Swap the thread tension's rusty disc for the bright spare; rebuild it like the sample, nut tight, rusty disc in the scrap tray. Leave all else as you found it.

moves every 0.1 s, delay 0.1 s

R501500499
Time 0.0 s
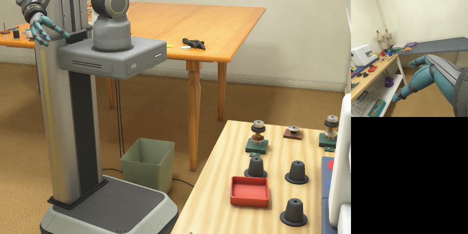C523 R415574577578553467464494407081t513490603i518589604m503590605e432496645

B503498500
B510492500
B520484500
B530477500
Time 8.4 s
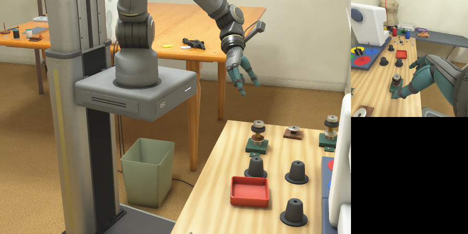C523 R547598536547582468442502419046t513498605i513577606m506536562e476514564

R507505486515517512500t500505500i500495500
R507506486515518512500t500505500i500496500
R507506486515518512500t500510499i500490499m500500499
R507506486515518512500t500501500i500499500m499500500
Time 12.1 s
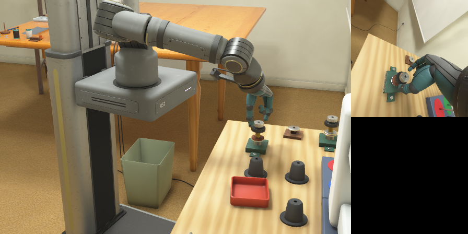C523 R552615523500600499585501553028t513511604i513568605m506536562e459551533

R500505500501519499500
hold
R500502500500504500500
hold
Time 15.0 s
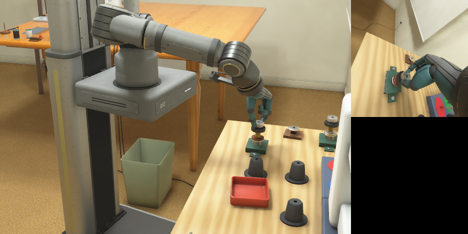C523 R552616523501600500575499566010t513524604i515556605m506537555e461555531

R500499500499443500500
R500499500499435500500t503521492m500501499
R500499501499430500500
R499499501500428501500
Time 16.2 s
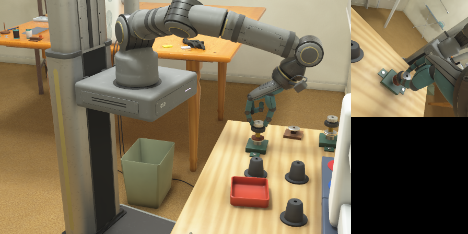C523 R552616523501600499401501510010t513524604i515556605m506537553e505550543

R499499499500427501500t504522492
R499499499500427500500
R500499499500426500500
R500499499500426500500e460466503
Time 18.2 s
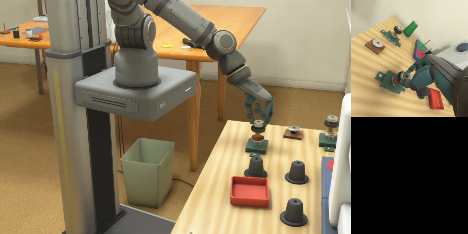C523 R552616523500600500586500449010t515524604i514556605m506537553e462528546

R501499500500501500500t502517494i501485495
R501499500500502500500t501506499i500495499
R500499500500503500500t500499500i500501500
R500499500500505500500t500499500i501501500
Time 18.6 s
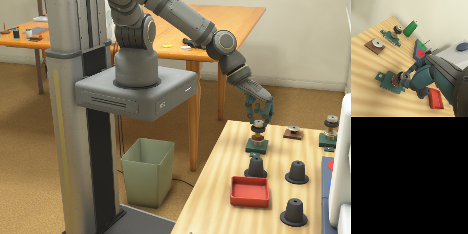C523 R552616523500600500586500448012t515522605i513556605m506537553e463528546

R500499500501510500500t500499500i501502500
R500499500500517500500t501498500i501502500
R500500500500529500500t500493500i500506500m500500501e516494504
R501500500500541500500t499492500i499507500m500499505
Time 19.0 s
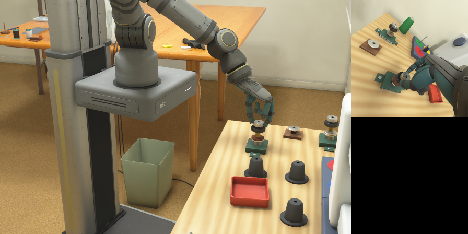C523 R552616523500600500579500438016t515520605i514559605m506537553e464526547

R501500499500553500500t498494500i499504500m500500505
R501499499500562500500t498498500i499502500m500500505
R500499499500567500500m500500505e547510497
R500499500500569500500
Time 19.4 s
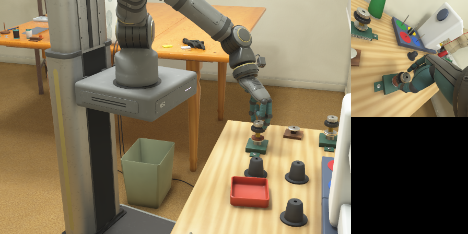C523 R552616523501600501524501403025t513514605i513565605m506537560e477526548

R499500501500569501500
R499500502500569501500
R499500502500569501500m500500501e546531495
R500500502500569501500
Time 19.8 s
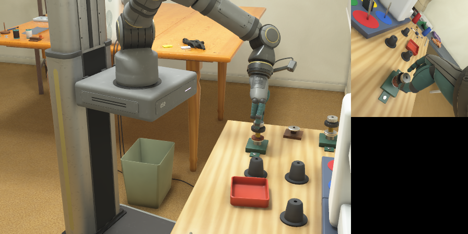C523 R552616522501600501459501409024t513514605i513565605m506537562e489531547

R500501501500570502500
R499501501501569502500
R499500501501569501500
R499500500500569501500
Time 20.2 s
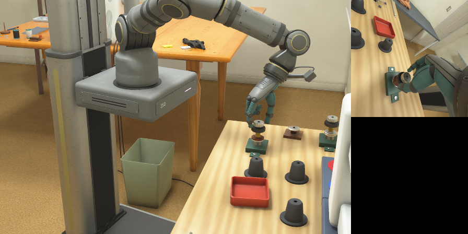C523 R552616523501600500407501462024t513514605i513565605m506537562e501541545

R500500500500569501500
R500500500500569501500
R500499499500569500500
R500499499500569500500
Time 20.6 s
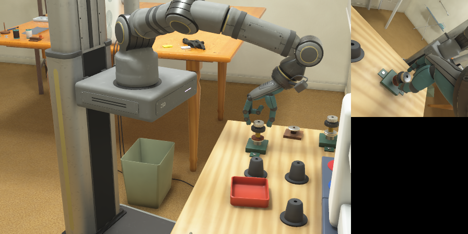C523 R552616523501600500407501536024t513514605i513565605m506537562e506551544

R500499499501569500500
R500499499501569500500e464504478
R499499499501570500500e448506472
R499499500501570500500e437510470
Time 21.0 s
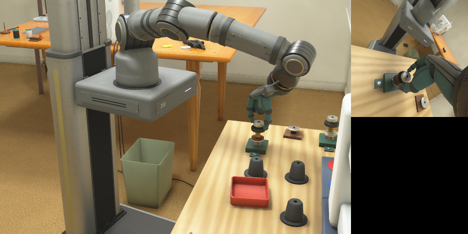C523 R552616523500600499466501594024t513514605i513565605m506537562e497554537

R499498500501570500500e428515473
R500497500501569500500e426513481
R501496499501563499500e432508489
R501496500501553498500e443499497
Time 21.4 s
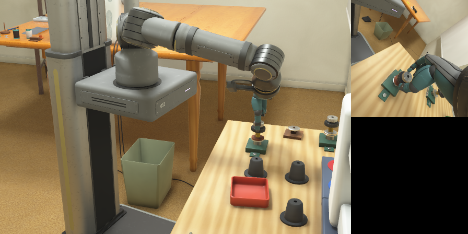C523 R552617523499600499530501595024t513514605i513565605m506537562e480558531

R501497500501536498500e463496500
hold
hold
hold
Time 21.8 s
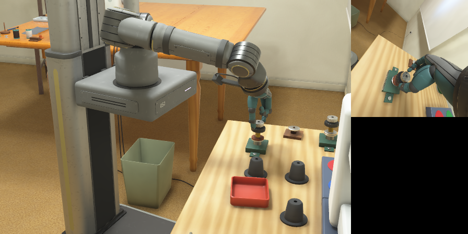C523 R552616523500600500564499577024t513514605i513565605m506537562e466557530

hold
hold
Rt500503500i500497500
Rt500505500i500495500
Rt500505500i500495500
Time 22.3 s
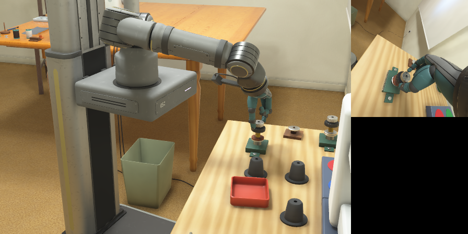C523 R552616523501600500565499576021t513516605i513562605m506537562e466557530

Rt500505500i500495500
Rt500505500i500495500
Rt500505500i500495500
Rt500505500i500500499
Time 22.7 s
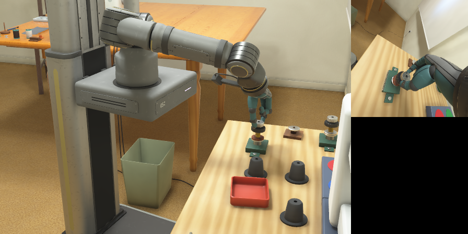C523 R552616523501600500565499576013t513521605i513558606m506537562e466557530

Rt500501500i500498500
Rt500506498i501492498m500500499
Rt501512496i502485496m500500497
R500500500500499500500t501516495i502482495
R500499500499492501500m500500497
R500499500499483501500m500500497
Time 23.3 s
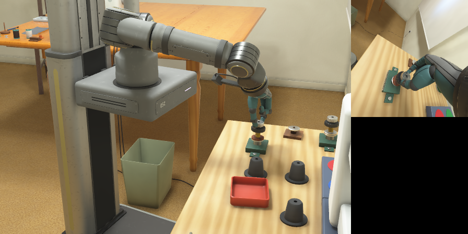C523 R552616523501600500565499576011t513523604i513556605m506537560e466557530

R500500500499470501500i503484495
R500500500500458500500m500500497
R500500500500446500500
R500500500500438500500
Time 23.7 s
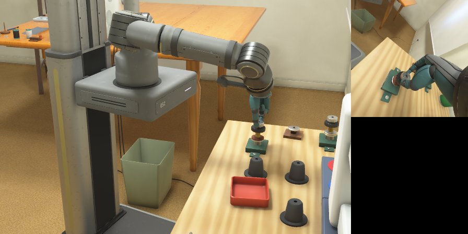C523 R552616523500600500536500593010t513524604i513556605m506537556e477561529

R499500500500434501500m500500498
R499500500500432501500
R499500500500431501500e553500521
R500500500500430501500m500501498e545487525
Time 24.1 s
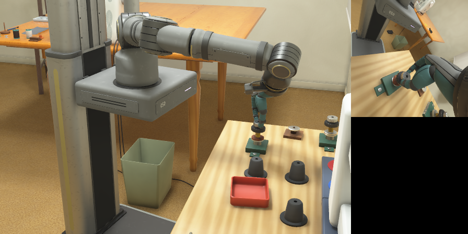C523 R552616523501600499475501597010t513524604i513556605m506537554e492563532

R500499500500430501500e535475526
R500499500499430501500e525466525
R500499500499430500500e513460522
R499499499500430500500
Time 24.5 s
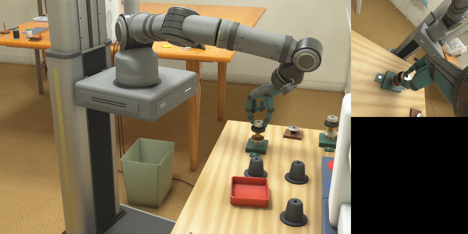C523 R552616523500600499410501545011t513523604i513556605m506538552e505554542

R499499499500430501500e494461514
R499500499500430501500
R500499499500430501500
R500499499500430501500
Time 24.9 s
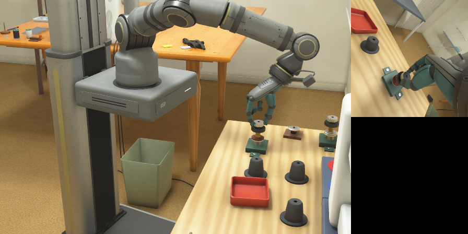C523 R552616523501600500402501480011t513523604i513556605m506538552e504545545

R500499499500430501500
R500499500500430500500e460467504
R500499500500430500500
R500499500500430500500
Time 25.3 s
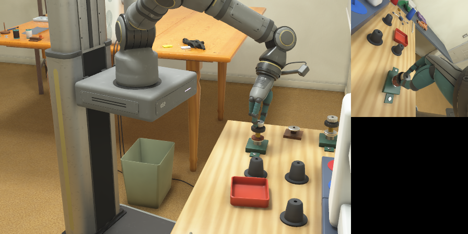C523 R552616523500600500452500412011t512523604i513555605m506538552e491532547

R500499500500430500500e450476506
R500499500500430500500t503516495
R500499500500430500500e448489503
R500499500500431499500
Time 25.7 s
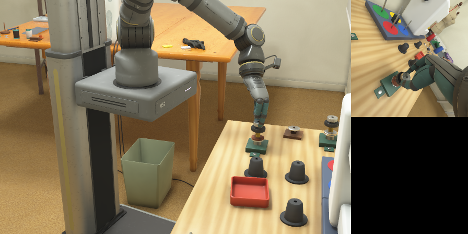C523 R552616523499600500516500401011t513522604i513555605m506538552e480526548

R500499500500438499500
R500499500500447499500e466508493
R500499500500464499500
hold
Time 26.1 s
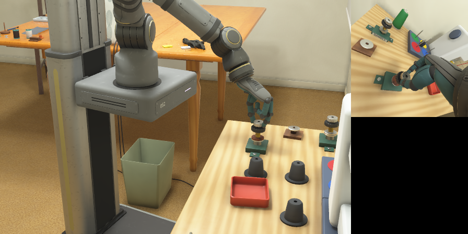C523 R552616523499600500576501435011t514523604i513556605m506538552e466525548

R501499500500492499500
hold
hold
hold
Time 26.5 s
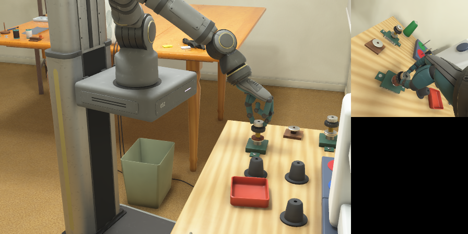C523 R552616523500600500586500449011t514523604i513556605m506538552e463527547

R501499500500501500500t500511497i501488496
R501499500500502500500t500504499i500496499
R500499500500503500500t500499500i500501500
R500499500500505500500
R500499500500509500500t501499500i501502500
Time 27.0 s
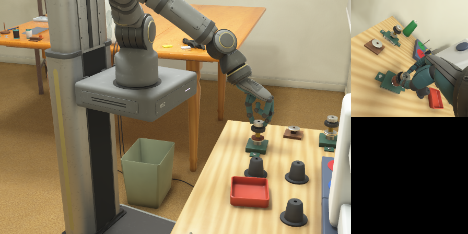C523 R552616523500600500585500448013t514522604i512557605m506538552e463527547

R500500500500516500500t501498500i501502500
R500500500500529500500t500494500i500506500m500500502
R500500500500541500500t499493500i500506500m500499505e525495505
R501500500500553500500
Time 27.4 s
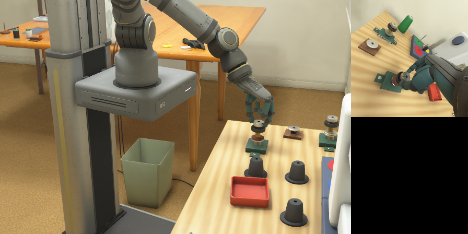C523 R552616523500600500576500435017t514519604i513560605m506538553e466525549

R501499499500562500500t499497500i500502500m499500505
R501499499499567500500m499500505e547510496
R500499500499569500500m500500504
R500500501499569500500m500500503
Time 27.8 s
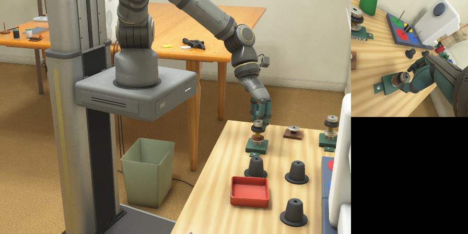C523 R552615522500600501515501401024t513514604i513565605m505537560e482526548

R499500501500570501500
R499500502500570501500
R499500502500570501500e541534494
R500501502500569501500
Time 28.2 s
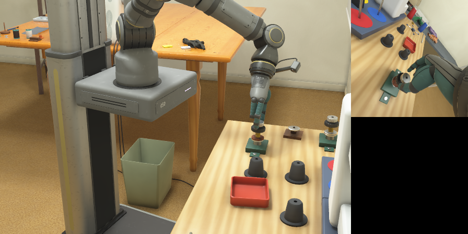C523 R552615522501600500450501413025t513514604i513565605m505537562e493532547

R500501501500569501500
R499501500500569501500
R499500500500569501500
R500499500500569501500
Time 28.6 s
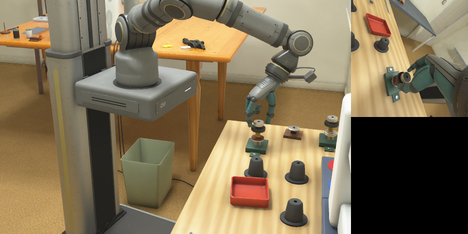C523 R552616523501600500402501481025t513514604i513565605m505537562e505546545

R500499500500569500500
R500499500500569500500
R499500499501569500500
R499500499501569500500
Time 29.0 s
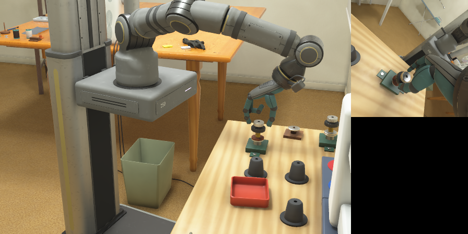C523 R552616523500600499415501553025t513514604i513565605m505537562e505553542

R500500499501569500500e463507476
R500499499501569500500e449508472
R500498499501570500500e437512470
R500498500501570500500e427515474
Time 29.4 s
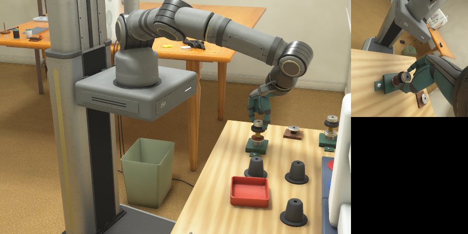C523 R552616523500600499466501594025t513514604i513565605m505537562e497554537

R500496500501569499500e425513480
R501496500500562499500e432504490
R501495500500553499500e445495498
R501497500500536499500e465493501
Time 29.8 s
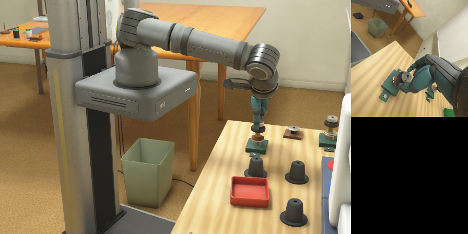C523 R552616523499600499545501589025t513514604i513565605m505537562e471557530

hold
hold
hold
hold
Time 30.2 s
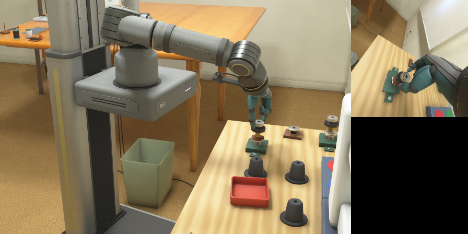C523 R552616523500600500565500576025t513514604i513565605m505537562e466556530

hold
Rt500503500i500497500
Rt500505500i500495500
hold
Rt500504500i500495500
